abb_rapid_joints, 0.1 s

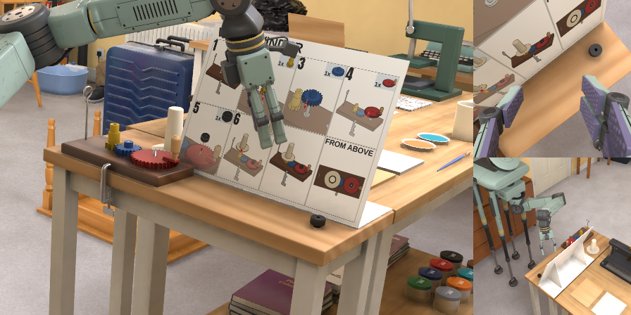R joints -27 108 70 95 84 92 -29, 743 -237 149, 30 -19 -94, -66 -75 -6, 66. Torso joints 582. Base. Camera -335 -820 467, 82 48 -29, 53 -84 10
MoveAbsJ [-27.2,107.6,70.2,94.8,83.5,91.5,-29.3], vmax, fine, tool0;
g_MoveTo 65.8;
Set_torso [582.4];
Set_base [0.0,0.0,0.0];

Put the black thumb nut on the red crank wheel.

MoveAbsJ [-14.1,109.0,75.5,80.0,80.2,96.9,-22.6], vmax, fine, tool0;
Set_base [0.1,-0.2,0.0];
